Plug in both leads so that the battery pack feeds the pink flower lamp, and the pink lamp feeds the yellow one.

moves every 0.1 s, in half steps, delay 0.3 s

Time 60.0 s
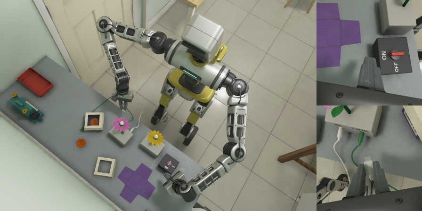C566 R470807378500592460403509522016e444733463 L526804286464582545578500563000e603753306

R600510460508512496500
R600508458506512496500e531548367
R603506462506512496500e545544370
R605506464508512496500e557544378
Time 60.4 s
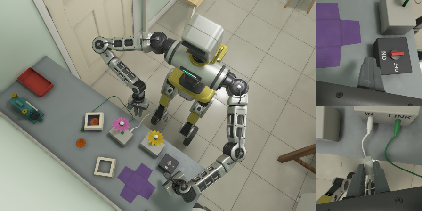C566 R492810370499594465405511531016e441742437 L526804286464582545578500563000e603753306

R603506462504512498500e571542385
R598502456498512504500
R588500440490512510500
R577498425485514517500
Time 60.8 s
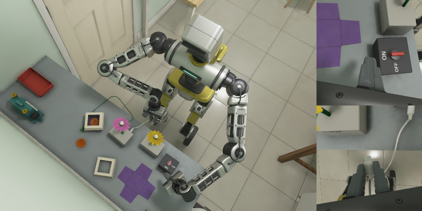C566 R514812361499596470409511540016e450752409 L526804286464582545578500563000e603753306

R571500415481514519500
R569502415481512521500e609490420
R567506415481512521500e613474425
R561512415481512519500e610482446
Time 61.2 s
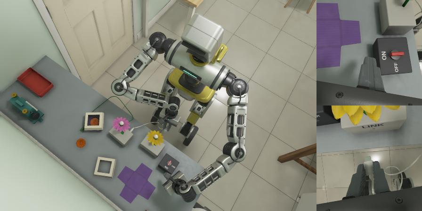C566 R532812349489593466413507548016e469759388 L526804286464582545578500563000e603753306

R539520424485508515500
R511526435490504508500 L500500500
R490528450
R481526465
